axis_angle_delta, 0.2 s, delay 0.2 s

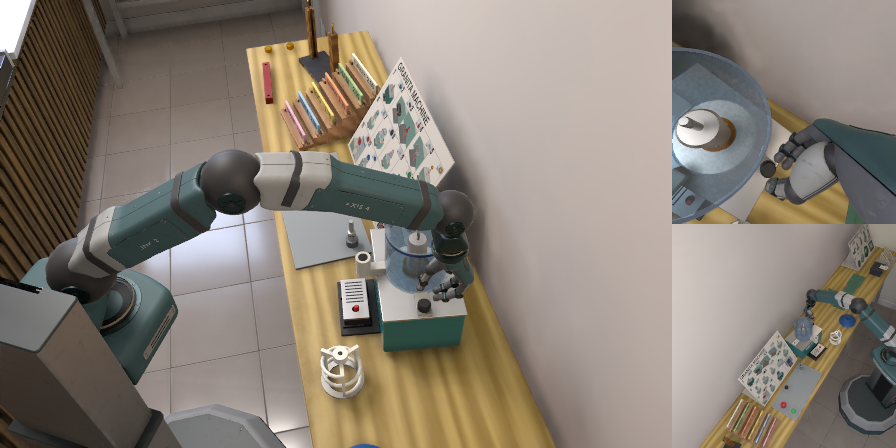R 309 -565 1003, -14 53 -84, 22 -81 -55, 23, tips 15 28 125, 23 66 126, 6 66 125. Base. Camera -386 -654 1954, 63 25 -74, 31 -95 -6

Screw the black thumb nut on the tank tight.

position: 0.0 -0.1 -4.3; rotation: 0.90 0.43 0.09 3.7; gripper: 1.1; thumb: 0.0 0.6 0.0; index: 0.0 -0.8 0.0; middle: 0.0 -0.5 0.0
base: 0.0 0.0 0.0
